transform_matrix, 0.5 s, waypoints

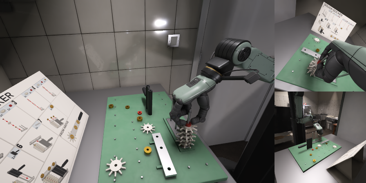R 473 145 117, 0 15 -99, 100 4 0, 6, tips 23 38 128, 24 72 131, 8 53 78, -13 50 69. Base. Camera 631 481 422, 2 -89 -46, -100 0 -4
matrix: -0.043 0.999 -0.002 0.473 0.988 0.042 0.149 0.145 0.149 0.004 -0.989 0.117; gripper: 0.006; thumb: 0.023 0.038 0.128; index: 0.024 0.072 0.131; middle: 0.008 0.053 0.078; ring: -0.013 0.050 0.069
base: 0.000 0.000 0.000

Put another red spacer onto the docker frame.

matrix: -0.043 0.999 -0.002 0.473 0.988 0.042 0.148 0.145 0.148 0.004 -0.989 0.120; gripper: 0.008; thumb: 0.023 0.037 0.128; index: 0.024 0.073 0.131; ring: -0.013 0.050 0.070
